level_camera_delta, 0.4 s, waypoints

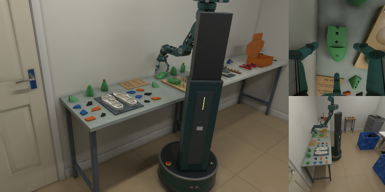R 190 695 2162, 0 100 0, 33 0 -94, 119, tips 0 -63 153, 50 29 153, -71 41 152. Base. Camera 776, 1 42 91, 100 -3 0

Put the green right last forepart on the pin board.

R500563498500500500499t500500500i500500500m500500500 B500500500
